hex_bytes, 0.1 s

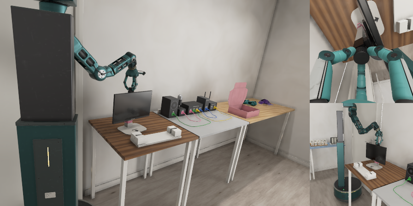R -150 304 1427, 0 100 0, -22 0 -97, 29, tips 0 -22 152, 19 11 152, -20 12 153. Base. Camera 1408, 3 27 96, 99 -11 0

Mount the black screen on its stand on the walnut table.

8047FE80180D8038B1CAD8008008008008008007F0808807800800800
